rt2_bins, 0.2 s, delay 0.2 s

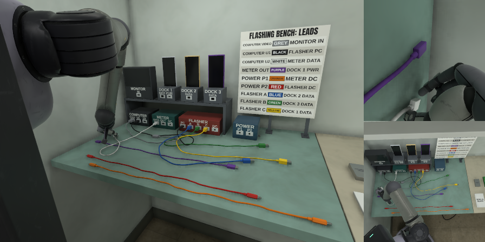R 573 -71 13, 57 -39 -72, 56 83 0, 16, tips 12 19 104, 12 59 105, 6 36 59, -8 35 53. Base. Camera -330 -268 362, 94 -13 -33, -16 -99 -5

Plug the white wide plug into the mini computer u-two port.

0 128 128 138 128 128 128 210 128 128 128 128 128 128 128 128 128 128 128 128 128 128 128
